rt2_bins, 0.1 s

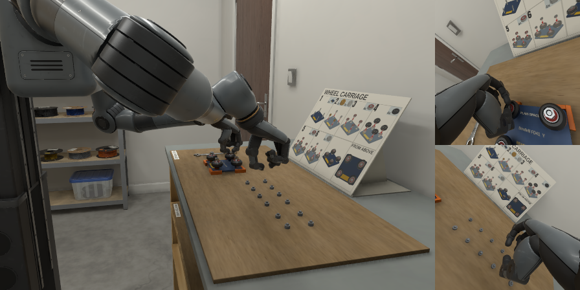R 510 -111 998, 0 0 -100, 98 19 0, 8, tips 17 29 108, 25 64 109, 6 43 75, -13 40 66. L 499 244 949, 0 0 -100, -76 -65 0, 1, tips 17 -33 108, 25 -57 110, 6 -43 75, -13 -40 66. Base. Camera 243 -835 1243, 19 95 -23, 98 -19 0

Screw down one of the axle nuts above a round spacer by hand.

0 128 128 128 128 128 128 232 128 128 128 128 128 128 128 128 128 128 128 128 128 128 128 128 128 128 255 128 127 128 128 129 127 128 128 127 128 128 126 128 128 128
